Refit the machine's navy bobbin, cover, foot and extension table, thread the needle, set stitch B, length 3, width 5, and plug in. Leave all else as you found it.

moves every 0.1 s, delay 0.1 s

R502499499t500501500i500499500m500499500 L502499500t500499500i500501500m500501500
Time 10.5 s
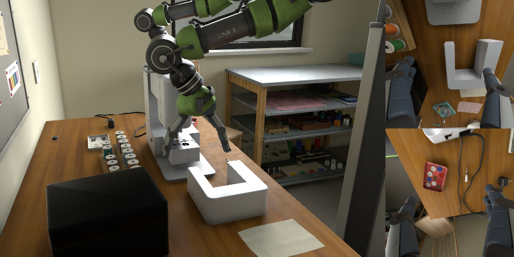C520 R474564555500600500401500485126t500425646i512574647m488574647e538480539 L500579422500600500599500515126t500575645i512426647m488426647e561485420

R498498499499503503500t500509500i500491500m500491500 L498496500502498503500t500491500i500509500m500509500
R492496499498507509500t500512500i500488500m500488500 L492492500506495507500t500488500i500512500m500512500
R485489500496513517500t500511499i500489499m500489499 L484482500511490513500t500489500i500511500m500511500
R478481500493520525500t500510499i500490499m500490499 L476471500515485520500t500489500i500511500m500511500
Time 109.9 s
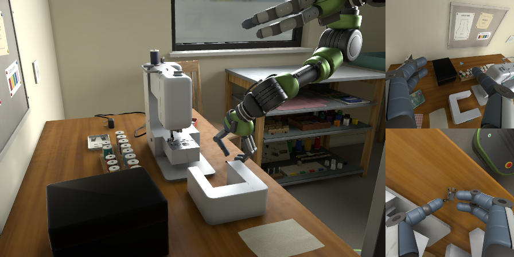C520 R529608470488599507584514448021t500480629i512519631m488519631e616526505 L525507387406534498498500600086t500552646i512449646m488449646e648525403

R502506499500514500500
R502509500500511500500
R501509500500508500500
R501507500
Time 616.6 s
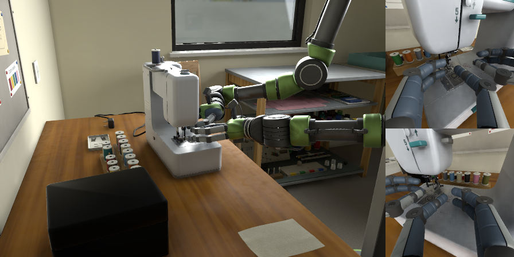C520 R495586486431516429428500570007t500487646i512512647m488512647e598549512 L502585465403516517519509598015t500517646i512485646m488485646e627551401

L502499499
hold
Lt500504500i500497500m500497500
R501499500 Lm500497500
hold
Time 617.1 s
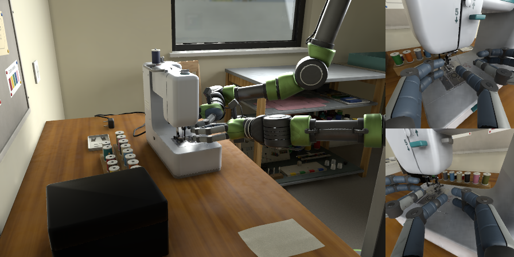C520 R495586486431516429428500570007t500487646i512512647m488512647e598549512 L502585465403516517519509598023t500520646i512481646m488481646e628551400

hold
Lt500503500i500496500m500496500
R502499500 L502499499
hold
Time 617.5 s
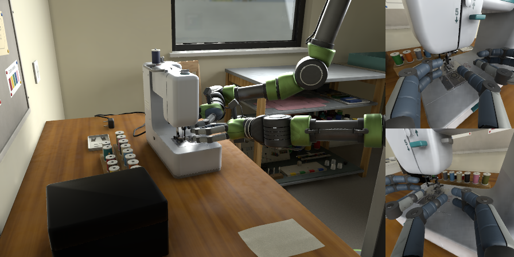C520 R495586486431516429428500570007t500487646i512512647m488512647e598549512 L502585465403516517519509598029t500524646i512478646m488478646e628551400

Lm500499500
Lt500503500i500497500m500497500
R501499500 L502499500
hold
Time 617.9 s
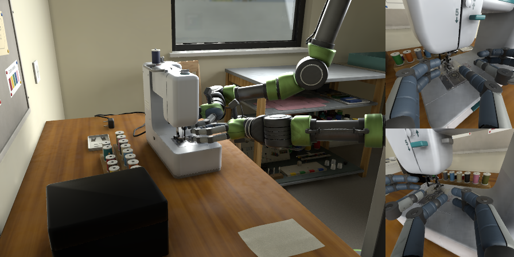C520 R495586486431516429428500570007t500487646i512512647m488512647e599549512 L502585464403516517519509598036t500527646i512474646m488474646e628551400

hold
R501499500
L501499499
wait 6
L509498496499502500500
L515497491497505500500t500504500i500496500m500496500
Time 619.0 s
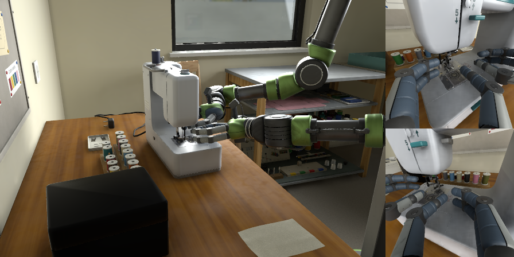C520 R495586486431516429428500570007t500487646i512512647m488512647e599549512 L502585464403516517519509598039t500528646i512473646m488472646e628551400

L516497480495506499500t500507500i500493500m500493500
L512498471493506499500t500503500i500496500m500497500
L505499465493505499500t500509500i500490500m500491500
L498500464493505499500t500509500i500491500m500491500
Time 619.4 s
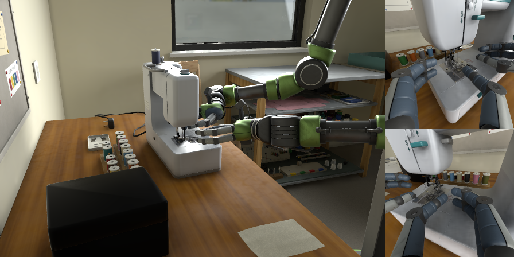C520 R495586486431516429428500570007t500487646i512512647m488512647e599549512 L507584459404518522524514596049t500533646i512468646m488468646e633551398

L491501469494504499500
L485502475495503499500
L480502480495503500500
L478502483496502500500
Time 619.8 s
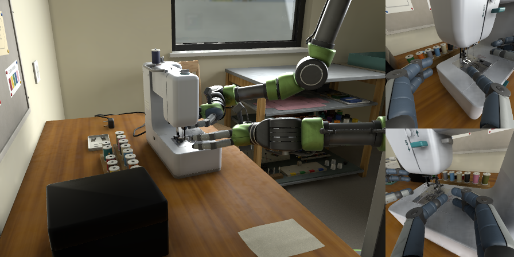C520 R495586486431516429428500570007t500487646i512512647m488512647e599549512 L503585449405521525529520594065t500542646i512459646m488459646e634551397

L477502486497502500500
L478502490498501499500
L482501497
L488501502
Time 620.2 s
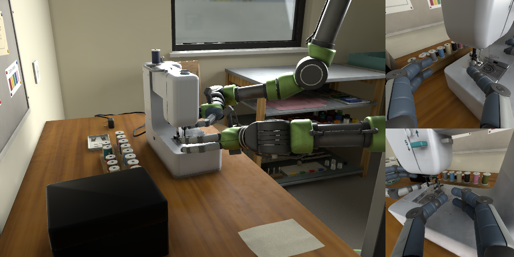C520 R495586486431516429428500570007t500487646i512512647m488512647e599549512 L496586446406522526531523592066t500542646i512459646m488459646e627551398

hold
L498500503
hold
hold
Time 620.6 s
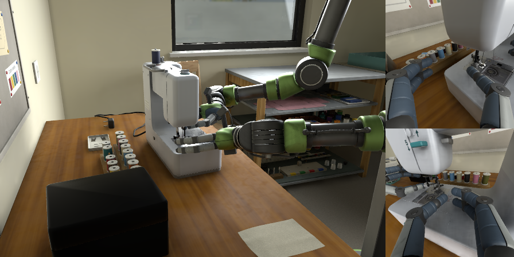C520 R495586486431516429428500570007t500487646i512512647m488512647e599549512 L494586446406522526531523592066t500542646i512459646m488459646e624551399

hold
R506496500495500494500
R511492500490500488500
R518487500482499478500
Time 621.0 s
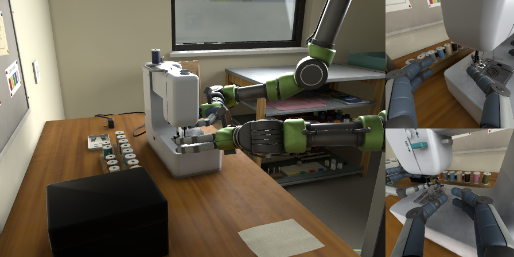C520 R495586486431516429428501570007t500487646i512512647m488512647e599549512 L494586447406522526531523592066t500542646i512459646m488459646e624551399

R523483499476499470500
R523482494471499463500
R521483489468499459500 Lt500500499
R518485484466498457500
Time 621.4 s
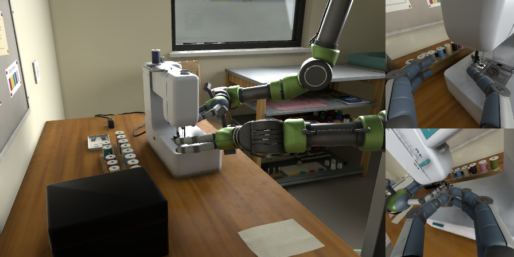C520 R502581486437518424436542564007t500487646i512512647m488512647e602550511 L494586447406522526531523592066t500542646i512459646m488459646e624551399

R516487482465498456500
R513488480466498455500
R510490478467498454500
R505493477470497454500 Lt500500501
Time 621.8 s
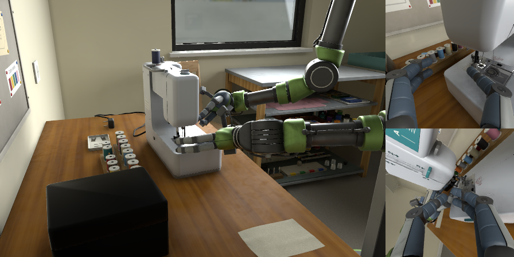C520 R506577480447516417466586539007t500487646i512512647m488512647e606551510 L494586447406522526531523592066t500542645i512459646m488459646e624551399

R501496477473496456500
R499498480478496462500
R499499483483497470500
R499499489489499481500
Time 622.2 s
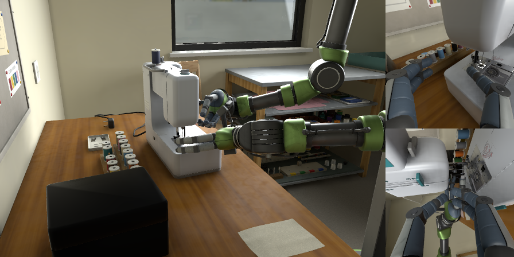C520 R507576473457514411508599511007t500487646i512512647m488512647e609551508 L494586447406522526531523592066t500542646i512459646m488459646e624551399

R500499494494500490500
hold
hold
hold
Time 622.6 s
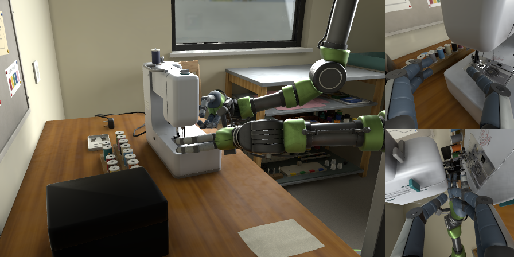C520 R506576471459512409521598504007t500487646i512512647m488512647e610551507 L494586447406522526531523592065t500542646i512459646m488459646e623551399

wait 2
R501499500500499501500 L503497495499500501500t500492500i500508500m500508500
R501499501500497501500 L506496492498500502500t500488500i500512500m500512500
R500499501500496502500 L507493490495501504500t500488500i500512500m500512500
R500499501500495502500 L508491490490502508500t500487500i500512500m500512500
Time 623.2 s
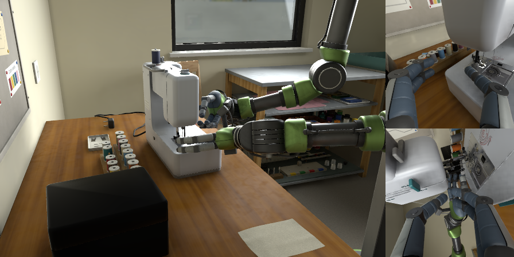C520 R506576471460512409520598504007t500487646i512512647m488512647e610551507 L494585446406522526531524592053t500535646i512465647m488465647e624551399

R500499501500494503500 L508487490482505513500t500497499i500501500m500501500
R500499501501493504500 L508483490475506518500t500494498i500504499m500504499
R499498501501492504500 L507480491468507523500t500496500i500505500m500505500
R499498501500492504500 L506479493464507526500i500505500m500505500
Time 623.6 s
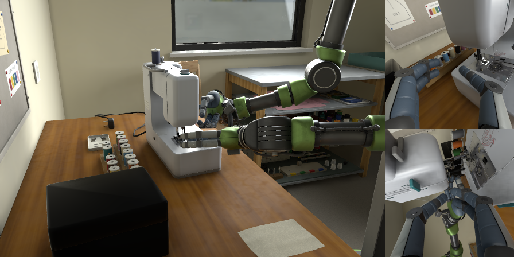C520 R506576471464511407518598505007t500487646i512512647m488512647e606551508 L496583443405516527531537588036t500526645i512473647m488473647e628551398

R499498501500491504500 L503480497461506528500i500504501m500504501
R499498501500491504500 L501481501460504528500t500497499i500502499m500502499
R499498501500491505500 L499483504459502529500t500500499i500501500m500501500
R499499501500492504500 L497485506459501529500t500501500
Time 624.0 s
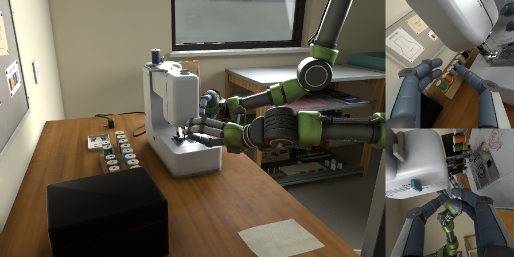C520 R506575471473510404512599507007t500487646i512512647m488512647e599549510 L497576441405499531518578560026t500522645i512478647m488478647e631551397

R499498501500492504500 L495490508462499528500
R500499501501493504500 L494495511465498525500
R500498500501494503500 L494498512473498520500
R500499500501495503500 L495499511481498515500
